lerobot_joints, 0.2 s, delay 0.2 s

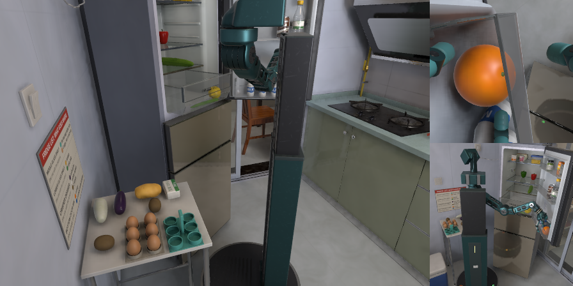R joints 111 56 63 -16 -63 -159, -197 -627 1141, -16 -27 -95, 62 72 -31, 103, tips 0 -60 152, 51 30 153, -52 30 152. Torso joints 767. Base. Camera 16 1031 1529, 14 -90 -42, -99 -14 -2
{"j1.pos": 110.8, "j2.pos": 56.2, "j3.pos": 63.1, "j4.pos": -16.4, "j5.pos": -63.2, "j6.pos": -159.4, "grip.pos": 70, "thumb_x.pos": 0.0, "thumb_y.pos": -60.3, "thumb_z.pos": 152.5, "index_x.pos": 51.3, "index_y.pos": 29.6, "index_z.pos": 152.5, "middle_x.pos": -51.9, "middle_y.pos": 30.0, "middle_z.pos": 152.4, "t1.pos": 767.3, "forward.pos": 0.0, "left.pos": 0.0, "turn_left.pos": 0.0}

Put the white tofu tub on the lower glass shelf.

{"j1.pos": 106.3, "j2.pos": 54.1, "j3.pos": 79.7, "j4.pos": -21.5, "j5.pos": -78.8, "j6.pos": -163.4, "grip.pos": 78, "thumb_x.pos": 0.0, "thumb_y.pos": -68.3, "thumb_z.pos": 152.5, "index_x.pos": 59.3, "index_y.pos": 34.6, "index_z.pos": 152.5, "middle_x.pos": -59.9, "middle_y.pos": 34.0, "middle_z.pos": 152.4, "t1.pos": 767.3, "forward.pos": 0.0, "left.pos": 0.0, "turn_left.pos": 0.0}
